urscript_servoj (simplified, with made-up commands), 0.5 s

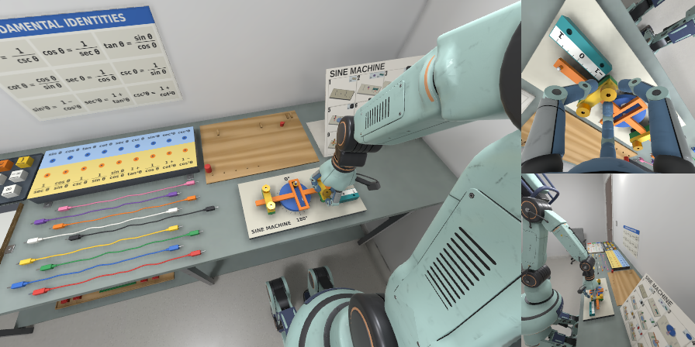R joints 13 4 136 4 31 -124, 290 -74 69, 0 0 -100, -30 95 0, 35, tips 0 -26 146, 22 13 147, -23 13 147. Torso joints 199. Base. Camera 45 194 635, 53 -13 -84, -24 -97 0
servoj([0.2331, 0.0616, 2.3652, 0.0773, 0.5362, -2.1714])
rq_move(192)
set_thumb([0.000, -0.026, 0.146])
set_index([0.022, 0.013, 0.147])
set_middle([-0.023, 0.013, 0.147])
set_torso([0.199])
set_base([0.000, 0.000, 0.0000])

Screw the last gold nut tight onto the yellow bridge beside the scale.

servoj([0.2350, 0.0625, 2.3639, 0.0840, 0.5384, -2.9224])
rq_move(218)
set_thumb([0.000, -0.017, 0.146])
set_index([0.018, 0.010, 0.146])
set_middle([-0.017, 0.010, 0.146])
